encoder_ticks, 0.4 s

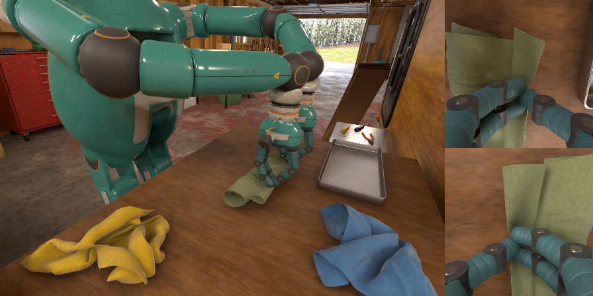R joints 78 27 -65 73 74 -89 -122, 513 -48 852, -1 0 -100, -100 -1 1, 0, tips 0 -8 144, 12 1 145, -12 1 146. L joints 94 37 -95 78 -83 68 59, 514 83 855, 0 -1 -100, 100 0 0, 0, tips 0 9 144, 12 -1 145, -12 -1 146. Torso joints 483. Base. Camera 655 -511 1138, -47 78 -41, 85 53 3
2930,2360,1312,2874,2885,1031,656,0,0,-8,144,12,1,145,-12,1,146,3119,2467,967,2935,1104,2824,2716,0,0,9,144,12,-1,145,-12,-1,146,483,0,0,2048

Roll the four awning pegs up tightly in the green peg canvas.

2929,2356,1311,2865,2883,1035,651,0,0,18,129,12,-18,134,-12,-18,134,3115,2462,967,2924,1103,2822,2711,0,0,-17,129,12,18,135,-12,19,134,483,0,0,2048
